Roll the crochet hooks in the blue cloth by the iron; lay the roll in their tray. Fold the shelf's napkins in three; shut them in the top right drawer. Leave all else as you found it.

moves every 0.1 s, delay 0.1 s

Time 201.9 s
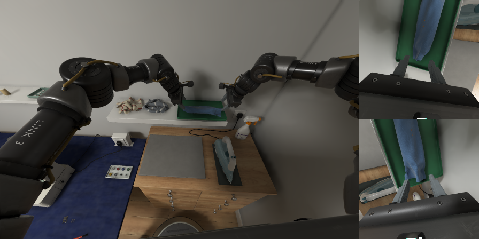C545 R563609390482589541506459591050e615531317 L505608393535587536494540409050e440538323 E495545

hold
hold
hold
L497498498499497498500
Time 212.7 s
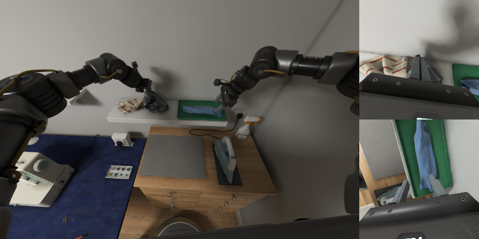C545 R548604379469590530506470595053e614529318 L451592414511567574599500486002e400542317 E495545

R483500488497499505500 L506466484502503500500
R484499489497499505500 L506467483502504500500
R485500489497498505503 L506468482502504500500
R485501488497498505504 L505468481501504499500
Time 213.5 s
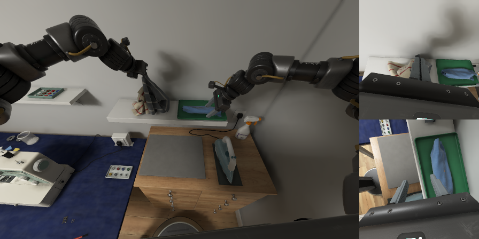C545 R534605369455587521506480598057e615533318 L455563398519563575597500475002e392526310 E495545

R486509486497499506500 L504471473500504500500
R486509487497499506504 L504476472501504500500
R486509486497499506500 L504484471501504500500
R485508486497499506505 L503492469500504500500
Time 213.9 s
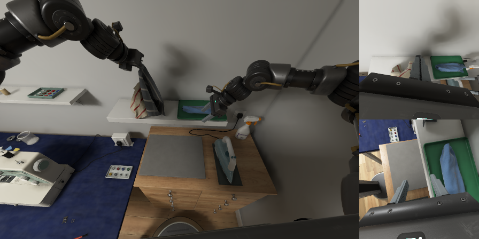C545 R528608364447583517506484599057e616538318 L457551386524562575595500470002e388520306 E495545

R485509485497499506500 L502498465499504500500e486487485
R484509485497499507500 L501503461497505501500e486484483
R485509485497499507500 L502505457497505501500e486486483
R485510485497499507503 L502507457497505501500e487485482
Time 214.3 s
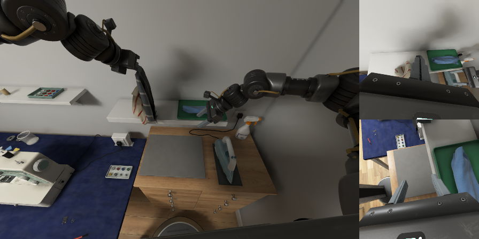C545 R522612358439579512506489599062e617544319 L458551371528563572593500464002e382515299 E495545

R486510485497500508500 L501509461497505501500e488489484
R486512485497500508500 L501511466496505501500e489495489
R487514486497499508500 L500517474496505501500
R488515488497499508500 L500522481497504502500
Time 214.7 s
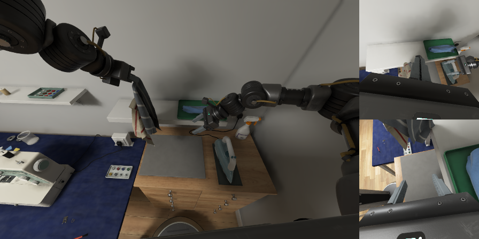C545 R515617352431572509506494600065e618552319 L458555356532566568591500458002e377512295 E495545

R489516488497500508500 L500530486497503502500
R490516489498500508500 L500535489497503501500
R492515491499500507500 L500532492497503501500
R494511493499500505500 L500525495
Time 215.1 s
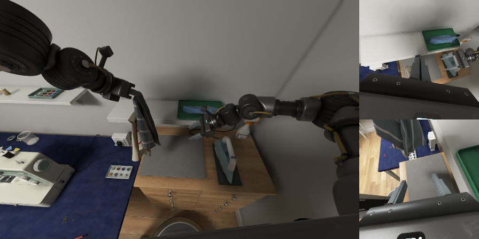C545 R511623347425565506506498600065e619559317 L458566350533569564589500454002e376517296 E495545

R497506496499500503500 L500513498
L500505499500501500500
L500500499
hold
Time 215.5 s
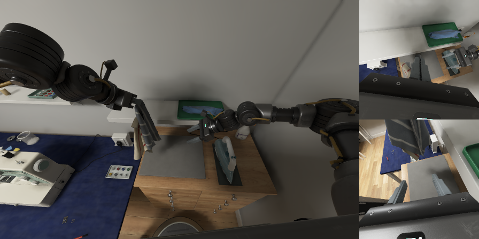C545 R510626345421561505506500600065e619563317 L458573349534571562588500452002e375522297 E495545

hold
hold
hold
L500499500
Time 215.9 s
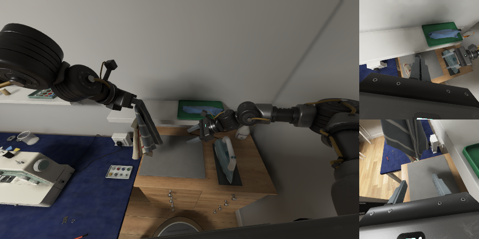C545 R510626345421562505506500600065e619563317 L458573349534570562588500452002e375522297 E495545

hold
hold
hold
hold
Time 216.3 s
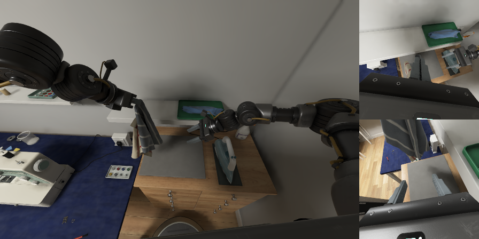C545 R510626345421562505506500600065e619563317 L458573349534570562588500452002e375521297 E495545

hold
hold
hold
hold
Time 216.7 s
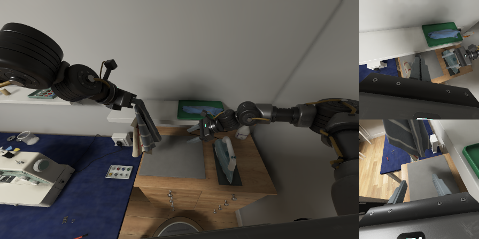C545 R510626345421562505506500600065e619563317 L458573349534570562588500452002e375521297 E495545

hold
hold
hold
hold
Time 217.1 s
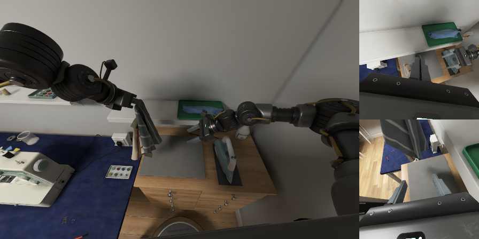C545 R510626345421562505506500600065e619563317 L458573349534570562588500452002e375521297 E495545

hold
hold
hold
hold
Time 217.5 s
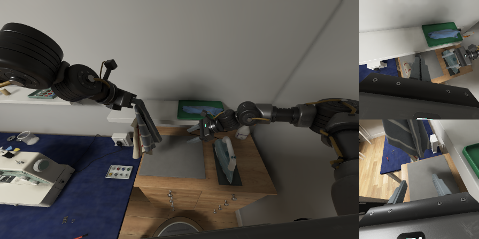C545 R510626345421562505506500600065e619563317 L458573349534570562588500452002e375521297 E495545

hold
hold
hold
hold
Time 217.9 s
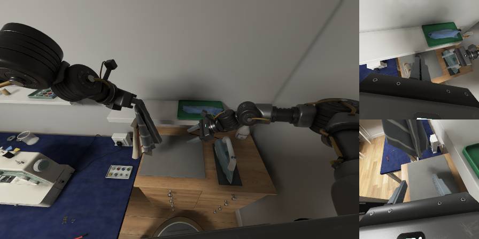C545 R510626345421562505506500600065e619563317 L458573349534570562588500452002e375521297 E495545

hold
hold
hold
hold
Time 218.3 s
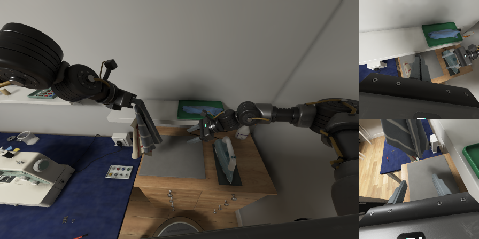C545 R510626345421562505506500600065e619563317 L458573349534570562588500452002e375521297 E495545

hold
hold
hold
hold
R498505499500500501500 L503499500
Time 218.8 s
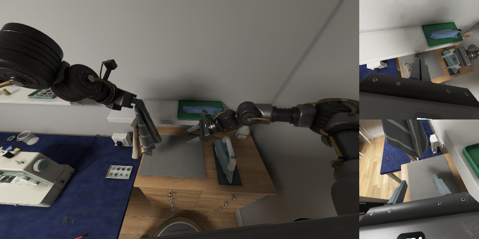C545 R510626345421562505506500600065e619563317 L458573349534570562588500452002e375521297 E495545

R496510498500500502500 L506499500
R494516496500500503500 L509499501
R493520496500500504500 L512499501
R492523495501500505500e496519499 L513499501
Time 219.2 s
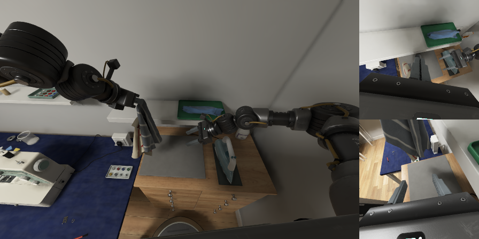C545 R508632344419558505506500600065e618569316 L462573349534570562588500452002e378520299 E495545

R492523495501500505500 L513499501e513492506
R492523495500500505500 L513499501
R492522495500500505500 L513498501
R492523495500500505500 L513499501
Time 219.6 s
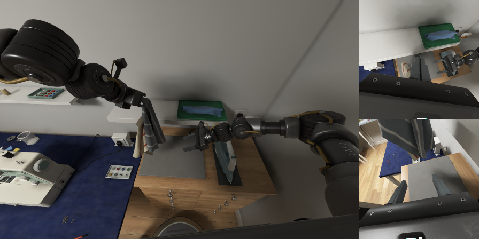C545 R505641342415553505506500600065e616575316 L466572350534571562588500452002e382518301 E495545

R492523496501500505500 L514498501
R492522496501500505500 L513499501
R493521495500501505500 L512499501
R494517496500501504500 L510499500
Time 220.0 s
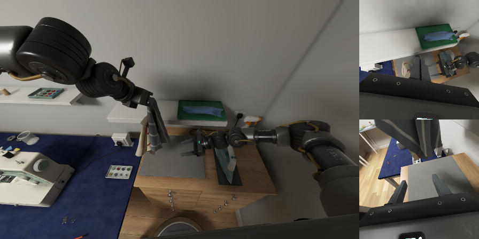C545 R501650341412547505506500600065e613585314 L472572350534571562588500452002e388516304 E495545

R495513497 L507498500
R497506499 L503499500
R499502499500500500500 L501500500
R500500500
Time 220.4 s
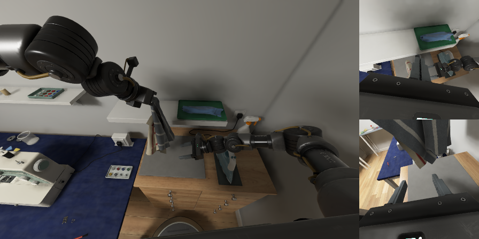C545 R500655340410544506506500600065e611590313 L474572350534570562588500452002e391516306 E495545

hold
hold
hold
hold
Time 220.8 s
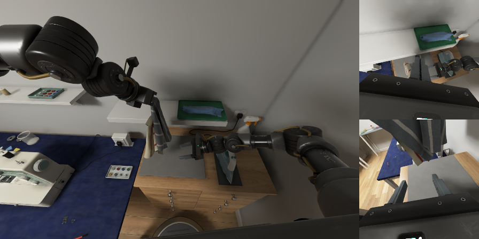C545 R500655340410544506507500600065e611590313 L474572350534570562588500452002e391516306 E495545

hold
hold
hold
hold
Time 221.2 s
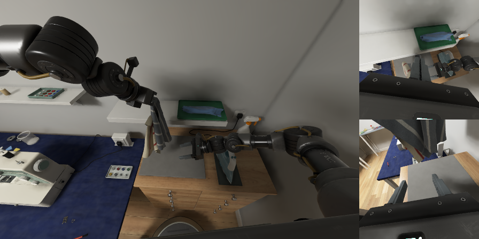C545 R500655340411544506507500600065e611590313 L474572350534570562588500452002e391516306 E495545

hold
hold
hold
hold
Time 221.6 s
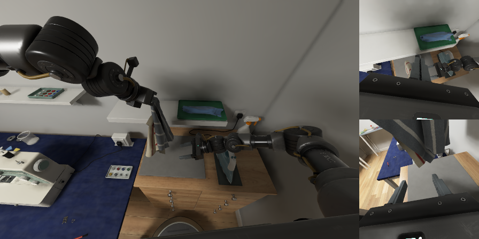C545 R500655340411544506507500600065e611590313 L474572350534570562588500452002e391516306 E495545

hold
hold
hold
hold
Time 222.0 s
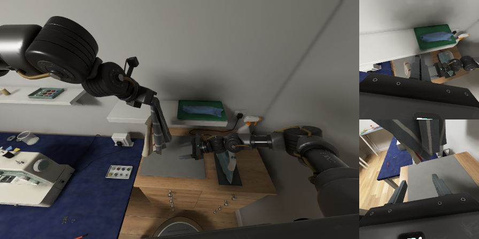C545 R500655340411544506507500600065e611590313 L474572350534570562588500452002e391516306 E495545

hold
hold
hold
hold
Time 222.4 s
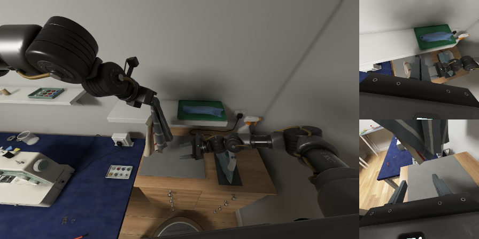C545 R500655340411544506507500600065e611590313 L474572350534570562588500452002e391516306 E495545

hold
hold
hold
hold
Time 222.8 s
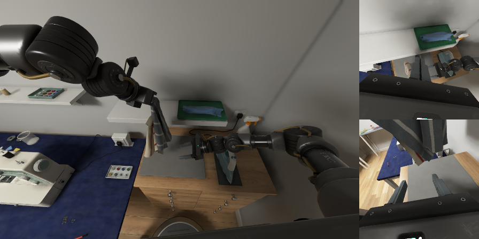C545 R500655340411544506507500600065e611590313 L474572350534570562588500452002e391516306 E495545

hold
hold
hold
hold
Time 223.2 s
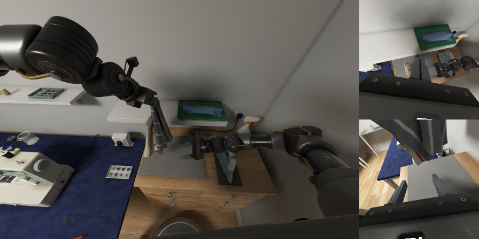C545 R500655340411544506507500600065e611590313 L474572350534570562588500452002e391516306 E495545

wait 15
R494502500500500502500
R487505500500500504496
R479508500500500506500
R474509501501500507494
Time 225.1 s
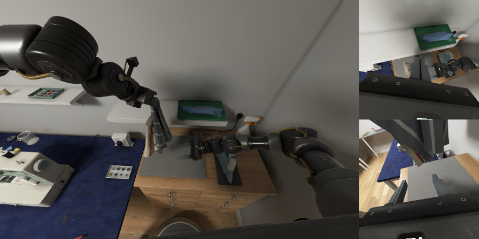C545 R496656340409541506506500600061e609593313 L474572350534571562588500452002e391516306 E495545

R472509501501500508500
R471507501501500508500
R470506501500500507500
R470505502500500505497
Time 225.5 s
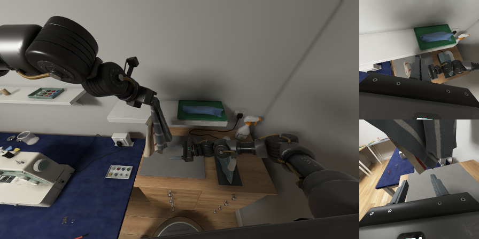C545 R483660340405529506506500600058e597604313 L474572350534571562588500452002e391516306 E495545

R471504502500500503500
R473504502501501503500
R478503502
R483502501500500502500
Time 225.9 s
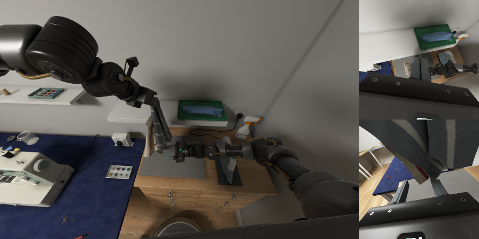C545 R472662341403525506506500600055e587609313 L474572350534571562588500452002e391516306 E495545

R491500501500500501500
hold
hold
hold
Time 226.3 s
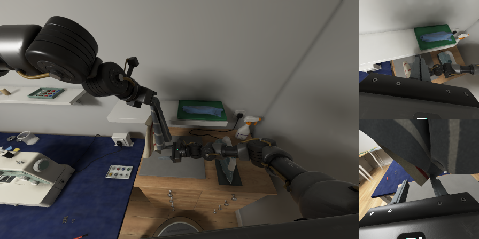C545 R469662342403524506506500600055e585609313 L474572350534570562588500452002e391516306 E495545

hold
hold
hold
hold
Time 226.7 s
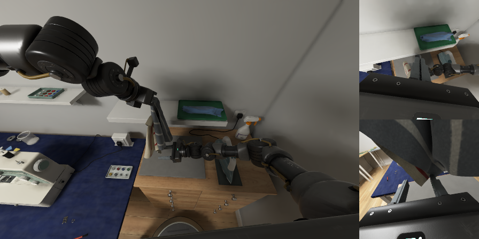C545 R469662342403524506506500600055e585609313 L474572350534570562588500452002e391516306 E495545

hold
hold
hold
hold
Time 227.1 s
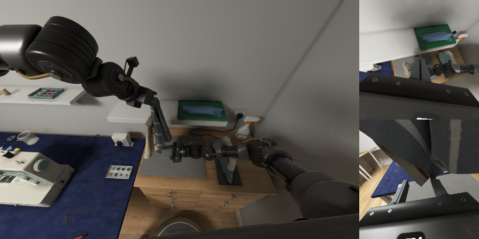C545 R469662342403524506506500600055e585609313 L474572350534570562588500452002e391516306 E495545

hold
hold
hold
hold
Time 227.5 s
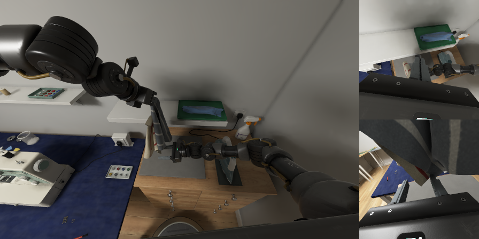C545 R469662342403524506506500600055e585609313 L474572350534570562588500452002e391516306 E495545

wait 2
R499502499
R498505499500500500495
R496505498
R495503499500500500494
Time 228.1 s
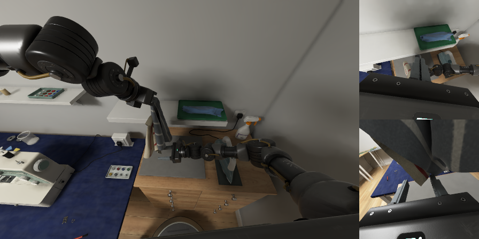C545 R469663342403524506506500600055e584610313 L474572350534570562588500452002e391516306 E495545

R493500499500500500494
R493498499
R495496499500500500494
R498494500
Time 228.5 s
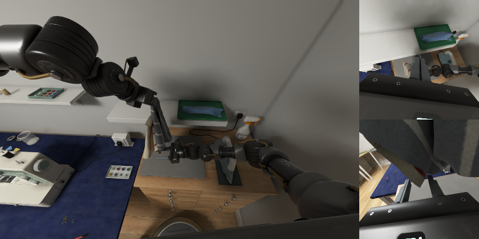C545 R466663341403524506506500600038e582611313 L474572350534570562588500452002e391516306 E495545

R500494500500500500494
R500494500
R500496500500500500494
R500497500
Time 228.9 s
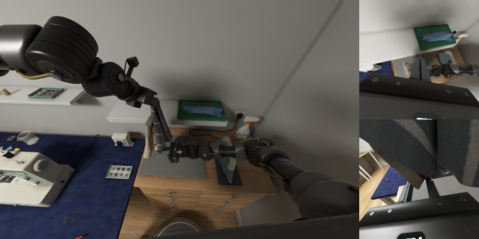C545 R466661341403524506506500600027e582610314 L474572350534570562588500452002e391516306 E495545

R500498500500500500494
R500498500
R500499500500500500494
hold
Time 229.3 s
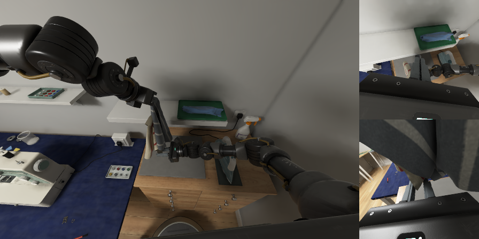C545 R466660341403524506506500600015e583609314 L474572350534570562588500452002e391516306 E495545

R500500500500500500495
hold
R500499499500500500497
hold
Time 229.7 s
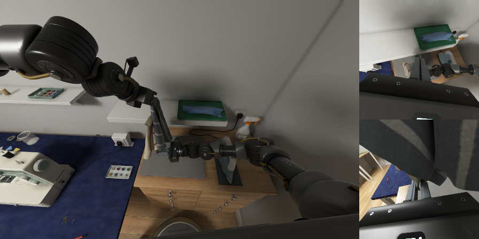C545 R466660341403524506506500600002e583609314 L474572350534570562588500452002e391516306 E495545

R500500500500500500497
hold
hold
R500500499500500500504
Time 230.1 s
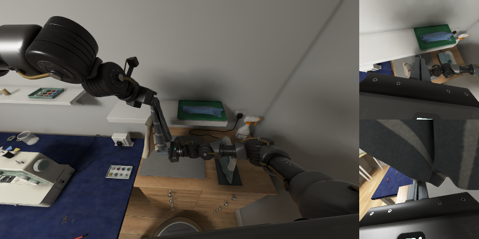C545 R466660341403524506506500600002e583609314 L474572350534570562588500452002e391516306 E495545

hold
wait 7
R502501499500500499500 L502499499
R505502497500500497500 L503499499
R507504496500500495500 L505499499
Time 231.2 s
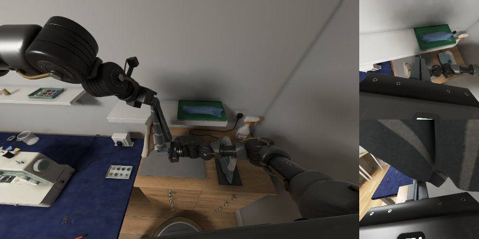C545 R466660341403525506506500600002e584609314 L475571350534570562588500452002e392515306 E495545

R509505495500500494500 L507499500
R509506494499500493500 L508499500
R510506494499500493500 L508499499
R510506494500500493500 L507499499
